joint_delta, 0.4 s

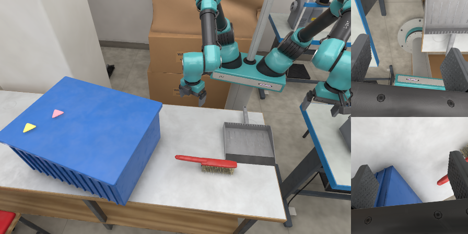R joints -7 34 93 -19 59 39, 646 -258 1002, -5 6 -100, 37 93 4, 94. L joints -12 31 88 -21 67 21, 650 237 1093, 0 0 -100, 0 -100 0, 94. Camera 1353 -130 1668, -64 -19 -75, -30 96 1

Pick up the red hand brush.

R503597371537531632500 L500500499500500500500
